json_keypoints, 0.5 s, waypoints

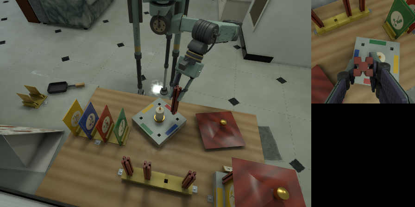R 715 -10 221, 39 -38 -84, -71 -71 -1, 22. Base. Camera 1129 -158 724, -60 9 -79, 13 99 2
{"arm": {"points": [668.6, 35.4, 322.1, 729.7, 5.0, 221.2, 700.2, -24.6, 220.9]}, "base": [0.0, 0.0, 0.000]}

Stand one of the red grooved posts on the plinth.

{"arm": {"points": [588.1, -5.2, 294.8, 634.3, -51.0, 193.5, 618.0, -63.1, 193.5]}, "base": [-0.2, 0.0, 0.000]}
